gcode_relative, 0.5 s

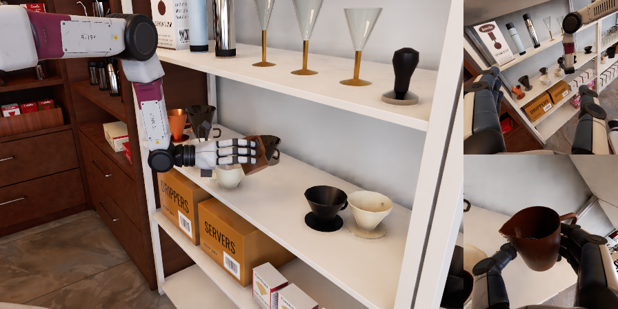R 504 -605 130, 25 -97 -7, -76 -24 60, 59, tips 0 -43 145, 23 33 147, 0 34 147, -23 36 146. L 460 119 404, 30 -95 -8, -88 -24 -41, 126, tips 0 76 145, 23 -74 147, 0 -74 147, -23 -74 147. Camera -433 -729 535, 91 17 -39, 17 -99 -2

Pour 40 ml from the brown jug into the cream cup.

T1 G91 G1 X-21.4 Y-35.0 Z-14.6 A13.5 B-13.2 C-1.5 S45.0
